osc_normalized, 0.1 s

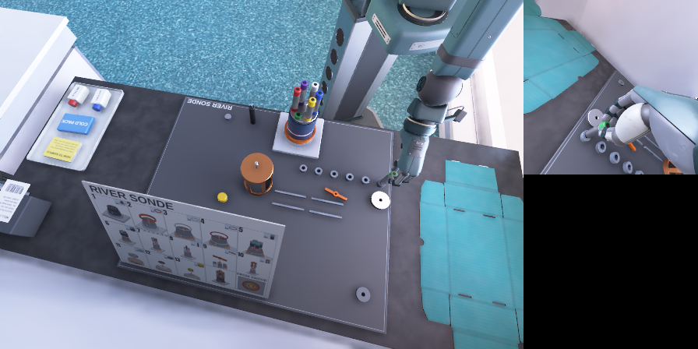R 474 -212 104, 0 0 -100, 88 -48 0, 10, tips 15 33 124, 24 57 125, 6 59 125. Base. Camera 621 -610 732, -35 7 -93, 25 97 -2

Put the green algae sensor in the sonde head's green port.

[-0.030, -0.030, 0.087, 0.000, 0.000, -0.020, 1.00, 0.000, 0.000, 0.000, 0.000, 0.000, 0.000, 0.000, 0.000, 0.000, 0.000, 0.000, 0.000]
